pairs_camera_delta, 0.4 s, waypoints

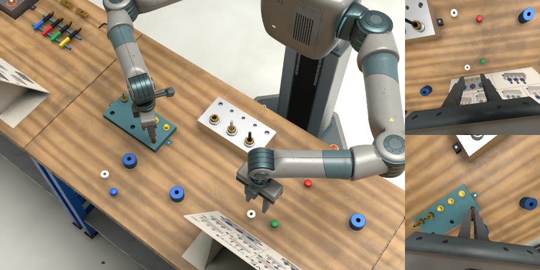R -172 -13 1879, 5 50 86, 17 85 -50, 9. L 165 204 1655, 5 50 86, 78 52 -34, 48. Base. Camera 1701, -4 -50 -86

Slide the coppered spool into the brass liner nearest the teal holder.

R: position x=-1 y=-10 z=-16 grip=-9 | L: position x=+0 y=+0 z=+0 | base forward=+0 left=+0 turn_left=+0.0
